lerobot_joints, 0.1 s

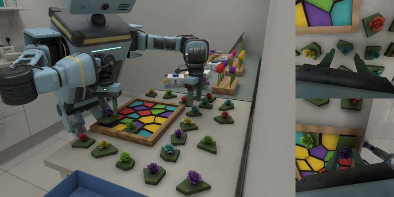R joints 110 41 -87 138 82 -93 153, 335 -137 73, 0 0 -100, -84 -55 0, 42. L joints 114 37 -87 94 -95 89 -122, 545 189 71, 0 0 -100, -2 100 0, 60. Torso joints 364. Base. Camera 1029 -610 432, -66 67 -35, 72 69 -4
{"right_j1.pos": 109.7, "right_j2.pos": 40.7, "right_j3.pos": -86.7, "right_j4.pos": 137.5, "right_j5.pos": 82.2, "right_j6.pos": -93.3, "right_j7.pos": 153.1, "right_grip.pos": 39, "left_j1.pos": 113.9, "left_j2.pos": 37.3, "left_j3.pos": -87.3, "left_j4.pos": 94.2, "left_j5.pos": -94.8, "left_j6.pos": 89.5, "left_j7.pos": -122.0, "left_grip.pos": 55, "t1.pos": 363.8, "forward.pos": 0.0, "left.pos": 0.0, "turn_left.pos": 0.0}

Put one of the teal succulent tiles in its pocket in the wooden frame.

{"right_j1.pos": 109.2, "right_j2.pos": 40.7, "right_j3.pos": -87.0, "right_j4.pos": 137.4, "right_j5.pos": 81.4, "right_j6.pos": -93.1, "right_j7.pos": 152.9, "right_grip.pos": 36, "left_j1.pos": 113.2, "left_j2.pos": 37.3, "left_j3.pos": -87.6, "left_j4.pos": 93.9, "left_j5.pos": -95.4, "left_j6.pos": 88.7, "left_j7.pos": -122.3, "left_grip.pos": 55, "t1.pos": 363.8, "forward.pos": 0.0, "left.pos": 0.0, "turn_left.pos": 0.0}
